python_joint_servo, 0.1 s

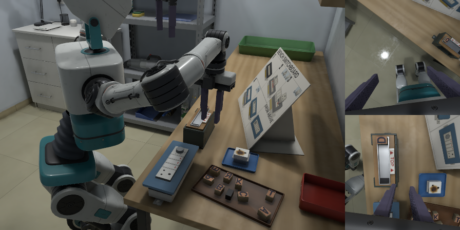R joints -32 119 52 111 -61 94 6, 383 -312 130, 1 1 -100, 60 -80 0, 36. L joints 159 9 -124 70 -23 105 -132, 367 69 340, 0 0 -100, 0 -100 0, 128. Torso joints 195. Base. Camera -47 -1021 595, 33 81 -49, 93 -38 1
right.servo_j([-0.563, 2.084, 0.908, 1.941, -1.072, 1.643, 0.099])
right.gripper.move(0.036)
left.servo_j([2.781, 0.166, -2.156, 1.221, -0.401, 1.826, -2.307])
left.gripper.move(0.128)
torso.move(0.195)
base.move(0.000, 0.000, 0.000)

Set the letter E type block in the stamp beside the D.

right.servo_j([-0.473, 1.937, 0.845, 1.945, -1.135, 1.752, 0.068])
